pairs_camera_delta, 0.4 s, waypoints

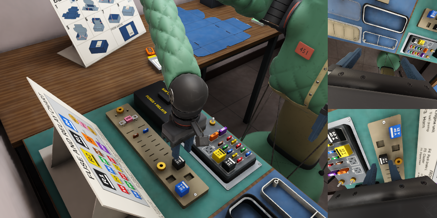R 49 116 765, -3 73 68, -80 39 -45, 33. L 342 86 525, -3 74 68, -62 -55 57, 110. Camera 686, 3 -74 -68

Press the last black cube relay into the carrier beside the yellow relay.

R: position x=-7 y=+34 z=+31 rotation rx=+0.0 ry=-0.2 rz=+0.2 | L: position x=+0 y=+0 z=+0
